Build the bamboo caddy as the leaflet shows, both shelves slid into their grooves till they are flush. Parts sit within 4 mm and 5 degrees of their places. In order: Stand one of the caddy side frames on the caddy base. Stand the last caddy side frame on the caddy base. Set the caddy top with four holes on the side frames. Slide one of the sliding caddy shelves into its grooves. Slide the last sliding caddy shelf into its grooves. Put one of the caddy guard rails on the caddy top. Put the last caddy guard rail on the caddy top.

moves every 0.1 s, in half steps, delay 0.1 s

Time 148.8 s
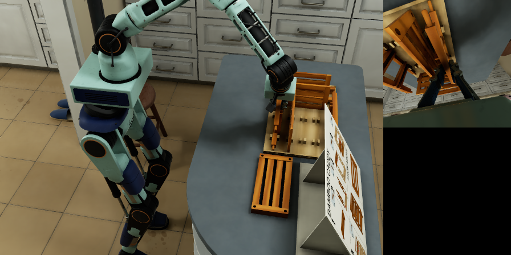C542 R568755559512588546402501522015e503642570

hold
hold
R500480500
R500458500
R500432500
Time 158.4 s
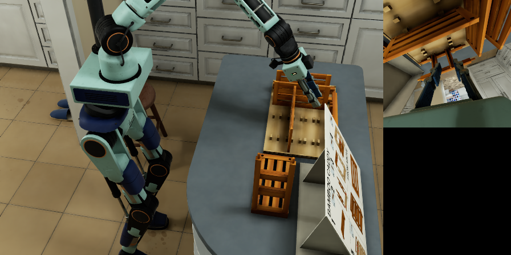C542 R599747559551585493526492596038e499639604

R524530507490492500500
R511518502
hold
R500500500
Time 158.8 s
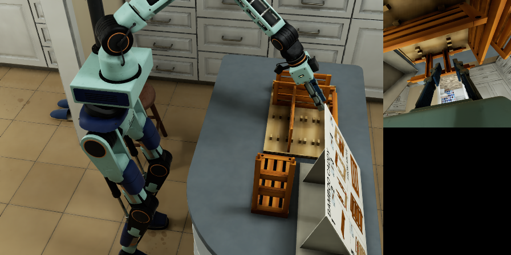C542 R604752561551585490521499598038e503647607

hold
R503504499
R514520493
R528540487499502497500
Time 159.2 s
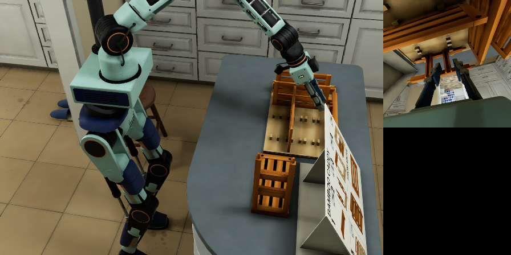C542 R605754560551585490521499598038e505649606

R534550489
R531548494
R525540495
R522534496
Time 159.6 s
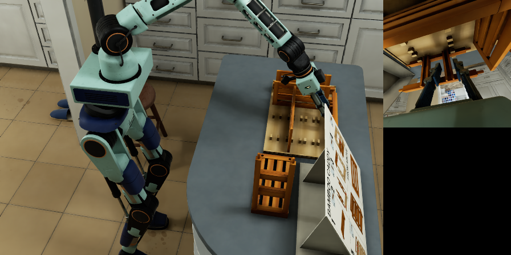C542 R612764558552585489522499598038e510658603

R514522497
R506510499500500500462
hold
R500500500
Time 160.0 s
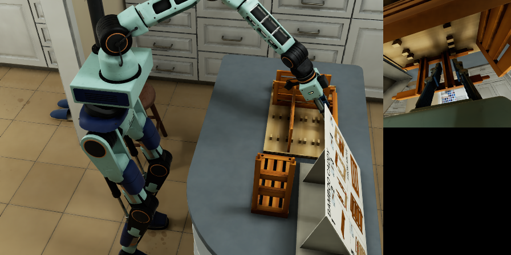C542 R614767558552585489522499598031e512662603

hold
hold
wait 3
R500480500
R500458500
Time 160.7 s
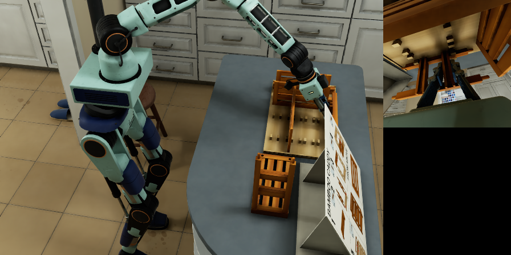C542 R614767558552585489522499598022e512662603

R500430500
R498412499500500500500
R500392500
R499380502502502501500
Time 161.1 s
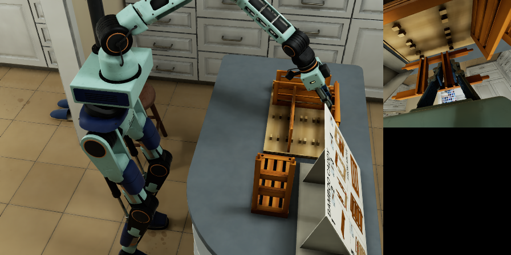C542 R613751558552585490522498598022e507652605

R488380507513510502500
R475390512529520503500
R464406517541528504500
R459422521547534505500
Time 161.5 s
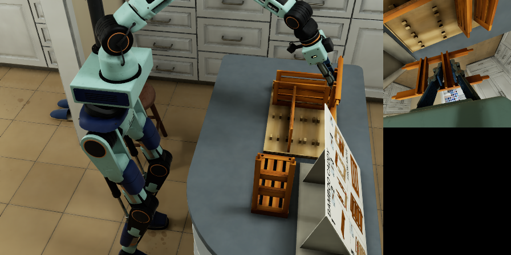C542 R611728559551586495530488595022e502643605

R459436521550536505500
R459444518552536506500
R459456511549538507500
R461466505547540510500
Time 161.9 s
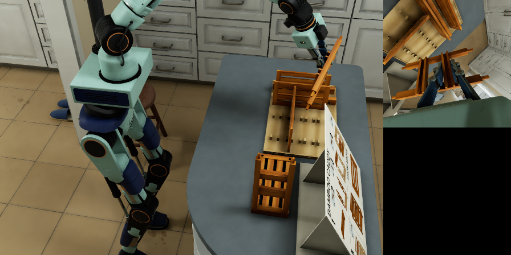C542 R600712564549586516556456570022e494632599

R462478499545542511500
R463484490543542512500
R464492485541544514500
R464498482540544515500
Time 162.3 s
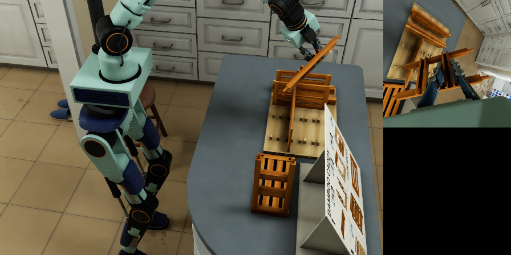C542 R592707563549582528577444531022e490627595

R466504479538544516500
R468508476538544516500
R468512473536546518500e503502488
R467516470536546518500
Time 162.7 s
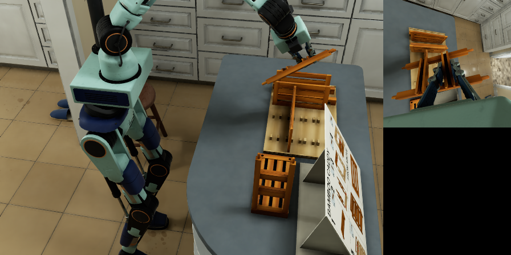C542 R585708559550579535586449492022e489626592

R468518473538542519500
R467518470538540519500
R467520470541540518500
R467522470544540518500
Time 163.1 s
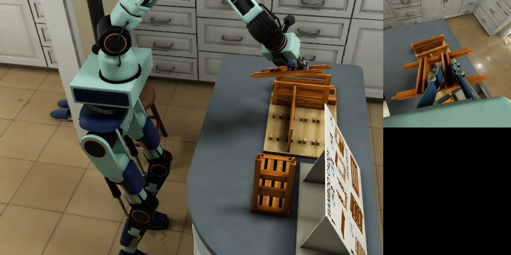C542 R578712552552576540582470451022e490627588

R468522469545538516500
R467524470546536514500
R466526472549534514500
R467526470551532510500
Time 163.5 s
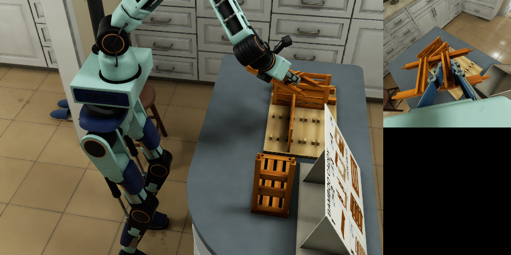C542 R570717545557565550562506422022e494630576

R467528470552530509500e522534440
R467528470553528507500e521540437
R469528471553526507500e518542430
R470530470554526505500e515546428
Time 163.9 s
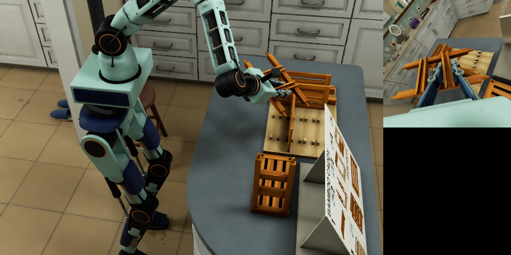C542 R564723540565549558545538419022e497636566

R474532468554526505500
R476534467554526505500
R480532465554526505500e489542417
R487534462553528507500e471534410
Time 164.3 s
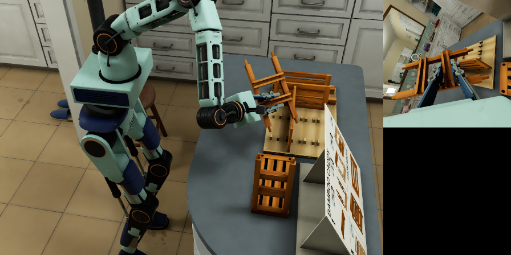C542 R558730532576524560526574438022e498649545

R495532461554528510500e470534419
R504530462554528510500
R511532462552528509500
R515538464551528510500
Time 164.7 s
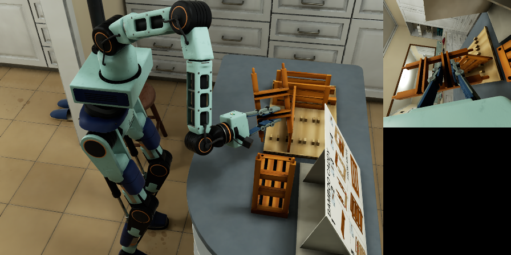C542 R557736524586508551512593465022e494655533

R512546467545526509500
R510552475534520506500
R507550486521512505500
R504540493509506504500
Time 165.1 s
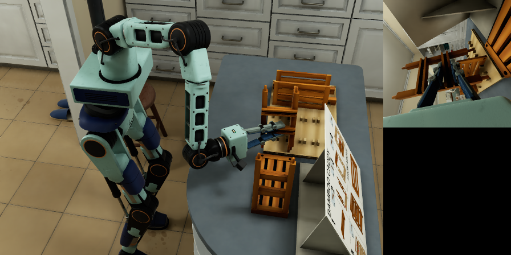C542 R560747516594498535502600499022e493668524

R501522498
hold
hold
hold
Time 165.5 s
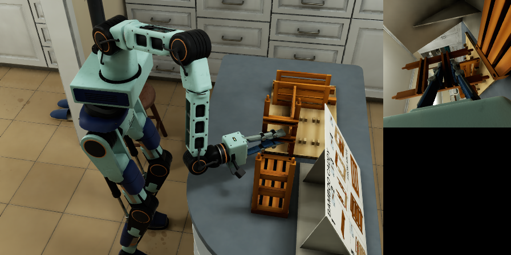C542 R561751516594498533501600501022e493670524

R500506500
R500512500499500497500
R500512500
R500508500500502500500
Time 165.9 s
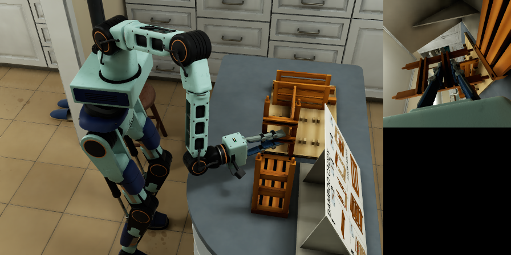C542 R561753516594498533502600501022e494673523

R500508500
R500510500
R500512500
R500510500
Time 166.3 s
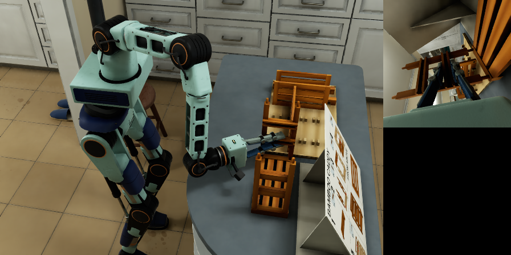C542 R561755516595498532502600501022e494674523

R500506500
hold
hold
hold
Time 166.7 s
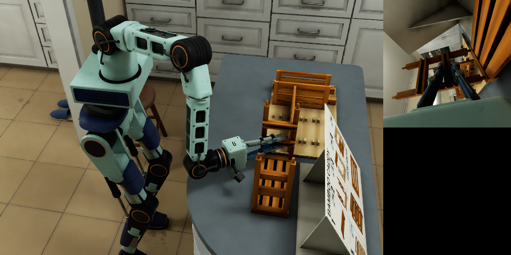C542 R561756516595498532502600501022e494675522

R500508500
R500514500
R500512500
R500506500
R500504500
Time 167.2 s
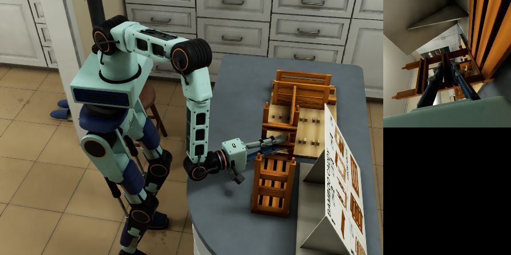C542 R561758516595498532502600501022e494677522

Re505506503
hold
hold
R500500500500500500522
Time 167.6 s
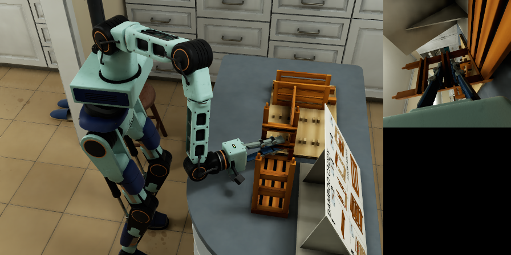C542 R561759516595498532502600501022e495678522

hold
hold
hold
hold
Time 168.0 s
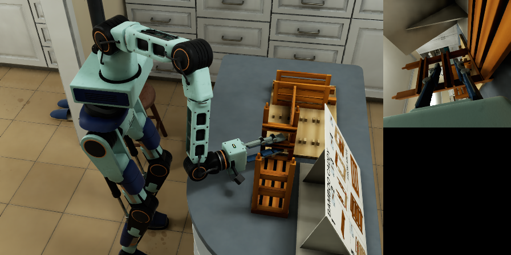C542 R561759516595498532502600501044e495677522

hold
R480502494
R459502486e475498476
R436500476e446492451
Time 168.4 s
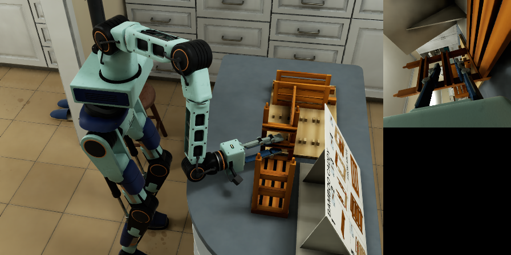C542 R556759514595498532501600501044e492677520

R423496472e433488445
R418480464493504503500
R432458461484512506500
R485428468473520511500
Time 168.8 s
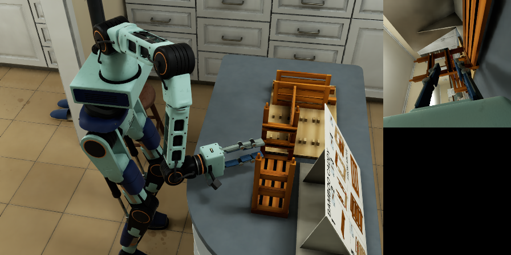C542 R540755507596502527499600495044e481670513

R541406479468526515478
R572398491467528516500
R577396494467528516500
R573398496472528517500
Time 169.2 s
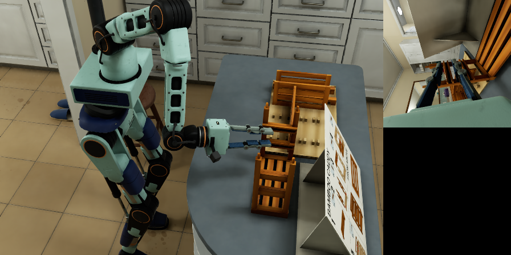C542 R552734504598518505484595473022e481640532

R567402502476528518500
R555410508483526518500
R543420512489524517500
R534426514493524517500
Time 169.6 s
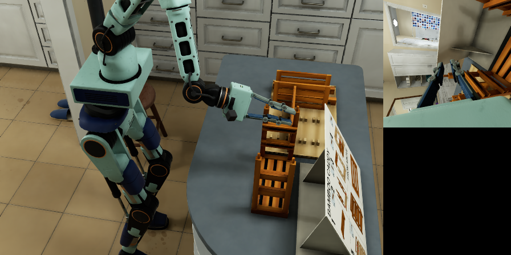C542 R564714505594530483466587465022e473619555

R526432518498522518500
R521440522500522517500
R519450522502522518500
R519462525507522522500
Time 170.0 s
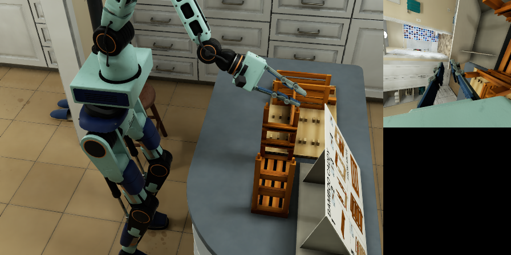C542 R569702509586540469452582471022e463611567

R521474529511522522500
R521496536519524522500
R524516543525524524500
R527538552530524527500
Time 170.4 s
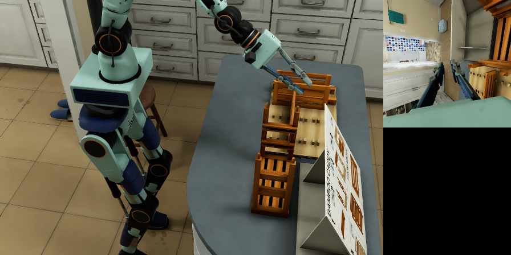C542 R574699516572558461435575490022e459608577

R527558557536526529500
R526574561542522534500
R521580565546516536500
R512578564546506536500
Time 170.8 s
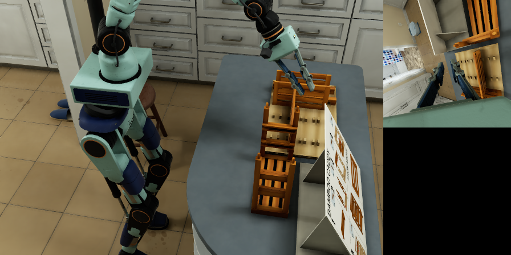C542 R580714531546585474418552525022e476616582

R506574567547496537500
R499568562547486537500
R494564559546478536500
R494562552539478529500
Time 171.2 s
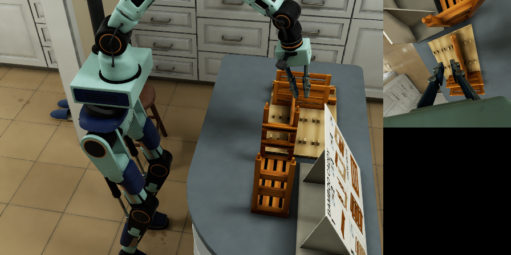C542 R580729545520598509406517529022e491629571

R495560543530484520500
R497552529520490513500
R499540516510494507500
R498522506
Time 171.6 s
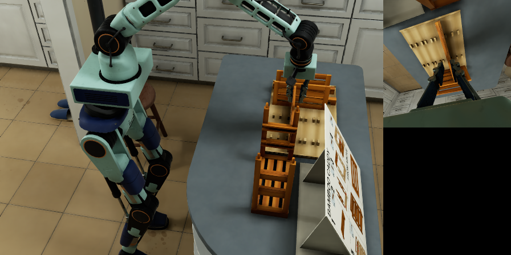C542 R580740552507597525402501522022e500640565

hold
hold
hold
R501518506
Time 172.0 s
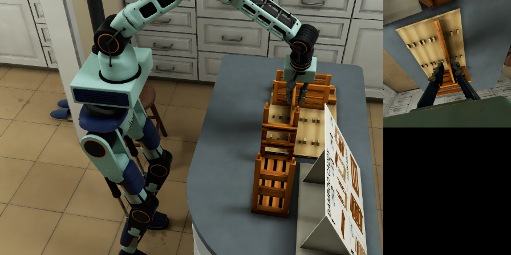C542 R580741552507596525402502522022e500640565

R503536509
R502544511
R502542511
R502534508
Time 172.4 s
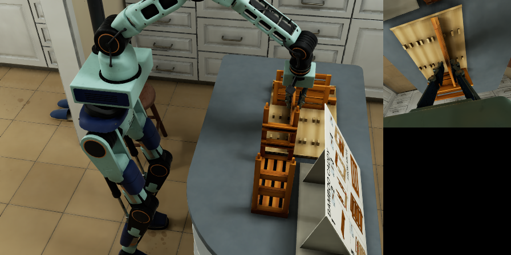C542 R580749554507596525402501522022e502642565

R503526507
R499518504500502500500
R501510503500502500478
hold
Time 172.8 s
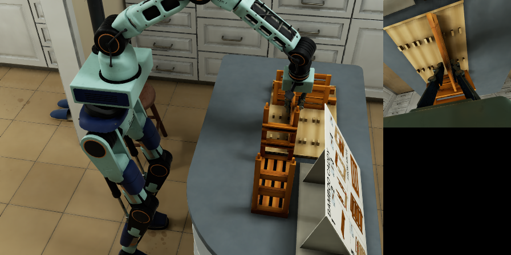C542 R581754555507596525403501522022e503645565

R500500500
R500500500
hold
hold
R500478500
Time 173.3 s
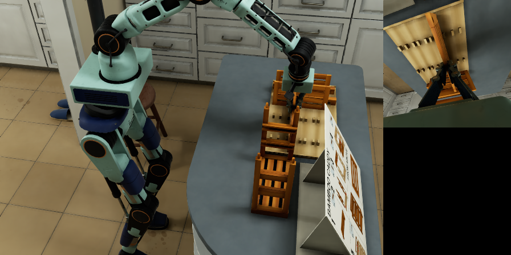C542 R581754555507596525403501523007e504645566

R500454500
R500428500
R500410500
R500390500
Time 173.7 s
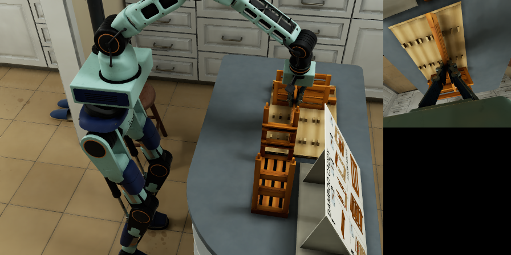C542 R581745555508596525403502523007e501641566

R497376498503498499500
R486374493511492491500
R472376484523486480500
R459382475535482470500
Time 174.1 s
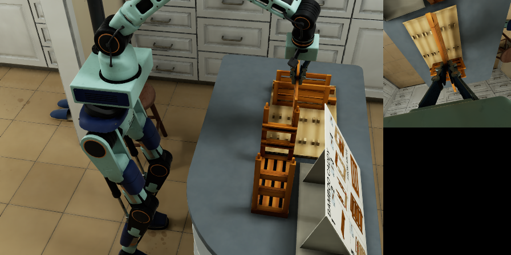C542 R579716555511595530402506519007e489628564

R454392469540478462500
R450406464540478455500
R452418460535480451500
R457436456530484448500
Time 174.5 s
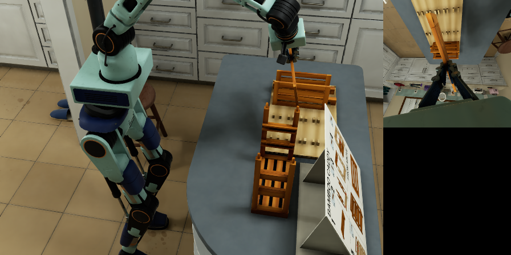C542 R570696548528579554404527509007e477622555

R462454450524488446500
R467470446517494446500
R471480444511498445500
R473492440507506444500
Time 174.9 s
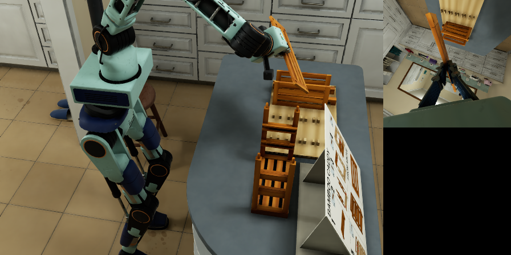C542 R560684537551549570425565509007e464620543

R474502432503512446500
R476510428498518450500
R480518426494522452500
R482528427490528454500
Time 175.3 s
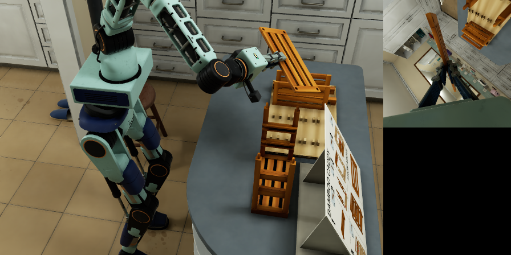C542 R555684524571527566453587515007e458621537

R482534427488534458500
R477540431486538464500
R473548436483540472500
R470562441481546482500
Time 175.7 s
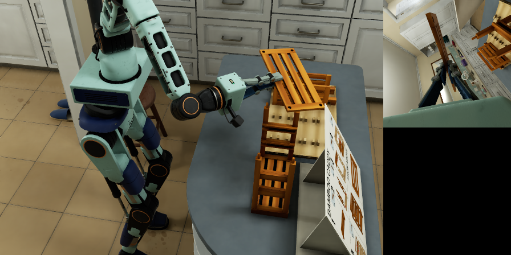C542 R550693506591503541490599513007e452627527

R468572447481548489500
R472572459485540494500
R481570470489528498500
R490558483493516500500
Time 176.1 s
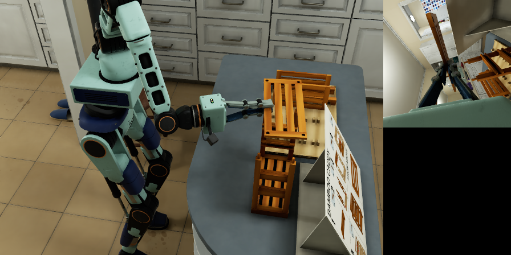C542 R544706496599499512501600503007e451630522

R496542492497508501500
R497522498
R500508500
R500500500
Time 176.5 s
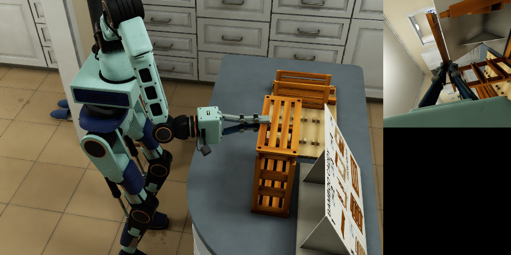C542 R543716494600499504501600500007e452636517

R500498500498500499500
hold
hold
R500506500
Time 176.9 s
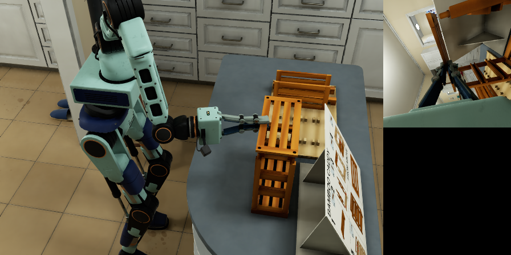C542 R543716494600499504501600499007e452636517

R500512500
R501512498
R500508500
R500508500
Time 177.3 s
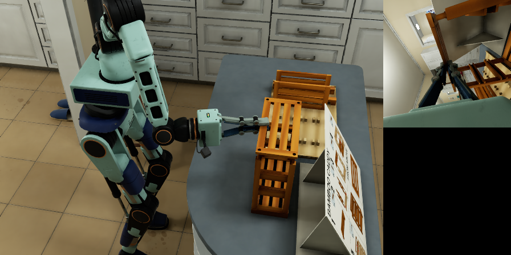C542 R543718494600498504502600499007e453638516

R500510500
R500512500
R500512500
hold
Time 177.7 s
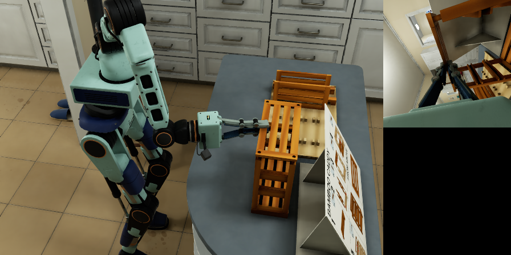C542 R543720494600499504501600499007e453640515

hold
hold
R500506500
R500514500
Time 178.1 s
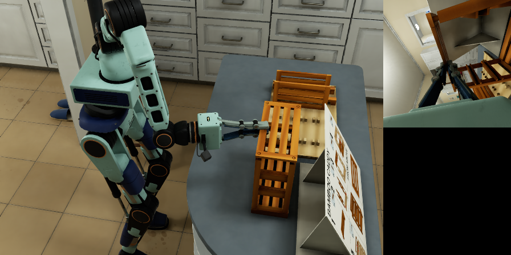C542 R543721494600499504501600499007e454640514

R500512500
R500506500
R499504502
hold
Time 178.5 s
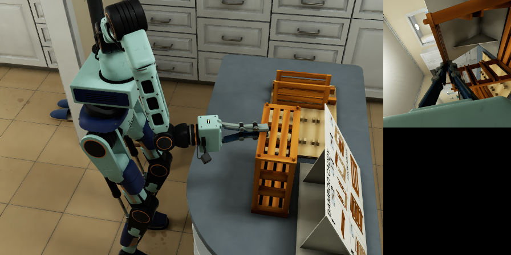C542 R543723494600498504502600499007e454642513

hold
R500502500500500500516
hold
hold
hold
